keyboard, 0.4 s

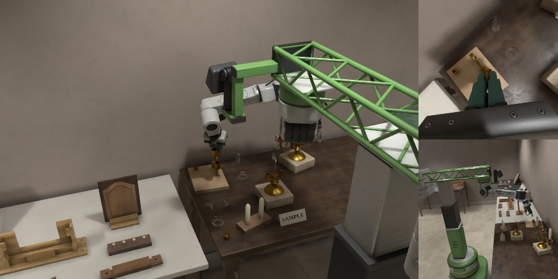R 18 969 1621, 15 87 47, 95 0 -31, 9. Base. Camera 1947, -1 49 87, 100 3 0

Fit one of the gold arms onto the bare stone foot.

> d60 r6 s41 e16 j1 x9
